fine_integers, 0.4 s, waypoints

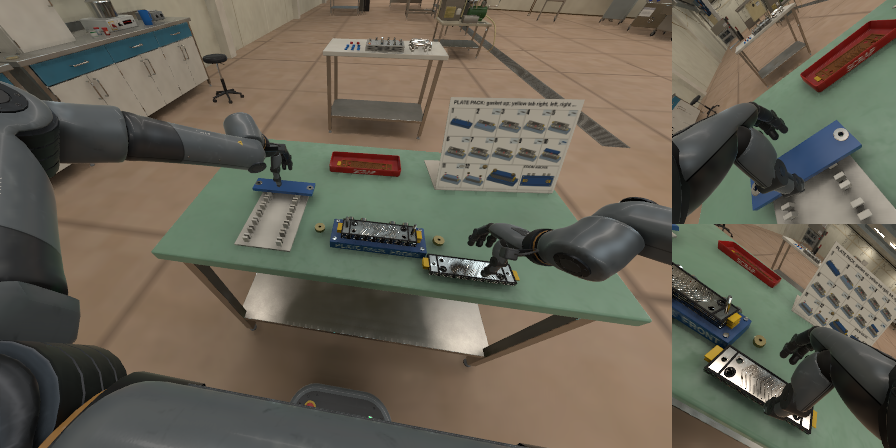R 473 -293 83, 2 8 -100, 100 1 2, 68, tips 17 4 124, 27 88 125, 6 89 125, -16 88 121. L 711 274 92, 1 -7 -100, -100 1 -1, 71, tips 17 -3 123, 28 -90 125, 6 -91 125, -17 -90 121. Base. Camera 128 12 543, 65 9 -75, 14 -99 0
47295,-29296,8340,-21766,-22080,-1089,6776,1665,440,12350,2735,8828,12456,560,8905,12451,-1632,8848,12062,71076,27432,9151,21738,-22057,817,7130,1684,-272,12349,2754,-9038,12499,560,-9066,12470,-1650,-9050,12074,0,0,0

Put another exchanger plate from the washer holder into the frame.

47425,-29198,5679,-21822,-22024,-1025,6846,1672,387,12346,2789,8842,12457,560,8925,12453,-1679,8863,12063,71056,27317,9160,21723,-22111,829,7167,1693,-245,12348,2738,-8969,12496,560,-8902,12470,-1643,-9069,12074,10,-2,2
